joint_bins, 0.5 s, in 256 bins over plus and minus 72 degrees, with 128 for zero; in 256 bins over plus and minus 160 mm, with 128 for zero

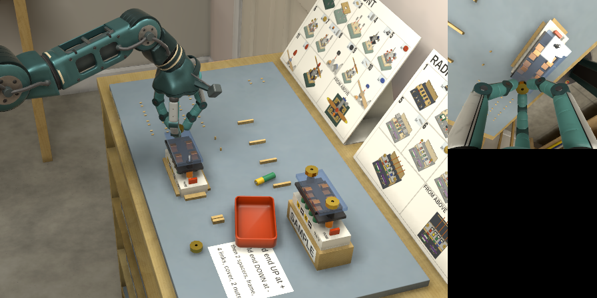R joints 9 18 82 -7 -62 -169, 545 -90 941, -1 0 -100, -94 33 1, 18, tips 0 -17 151, 15 9 151, -15 9 151. Torso joints 835. Base. Camera -174 -954 1737, 56 57 -61, 72 -69 2

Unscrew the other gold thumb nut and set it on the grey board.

128 128 130 127 126 128 5 128 128 128 128 128 128 128 128 128 128 128 128 128
